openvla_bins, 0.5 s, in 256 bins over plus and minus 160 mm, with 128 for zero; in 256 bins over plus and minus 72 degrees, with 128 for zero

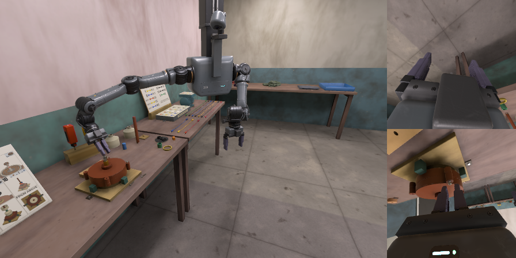R -464 121 945, 55 84 -6, 60 -34 72, 17. L 238 101 1073, 3 93 38, -93 16 -34, 94. Base. Camera 1374, -3 -92 -38

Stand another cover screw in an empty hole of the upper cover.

194 123 104 135 118 139 124 128 128 128 128 128 128 255 128 128 128
